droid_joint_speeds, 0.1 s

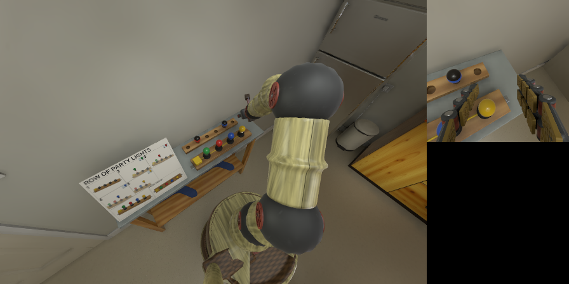R joints 31 -5 44 104 1 -4 160, 561 -324 231, 56 -34 -76, -28 -93 22, 65. Torso joints 263. Camera 40 157 923, 51 -25 -83, -44 -90 0

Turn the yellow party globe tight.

[0.02, -0.23, 0.21, 0.20, 0.04, -0.81, -0.11, 0.51, 0.000]
